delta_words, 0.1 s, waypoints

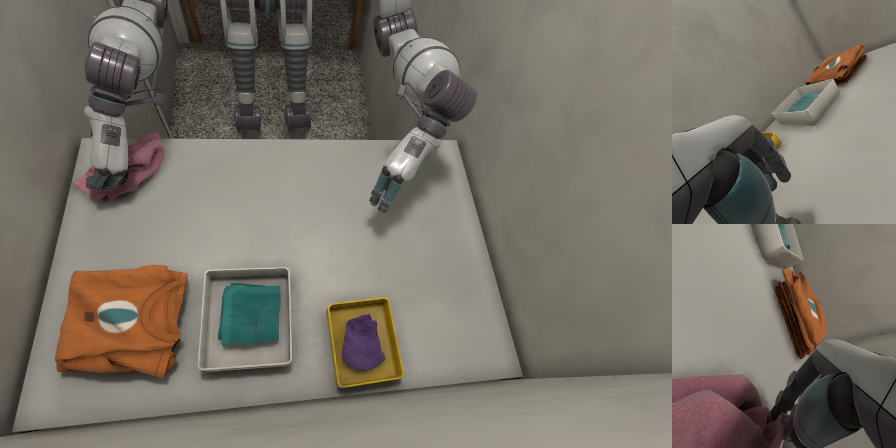R -445 768 435, -55 81 -17, 29 -1 -96, 0, tips 22 53 153, 32 69 155, 7 58 153. L 210 723 424, -12 97 -21, 48 24 85, 44, tips 21 -26 153, 30 -90 154, 6 -90 154. Base. Camera 822, 12 90 42, 99 -13 0

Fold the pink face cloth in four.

R right 1 away 1 open 1t502528488i498480491m500493496 L right 0 tipaway 0 close 1t500500500i500499501m500499500 B500500500
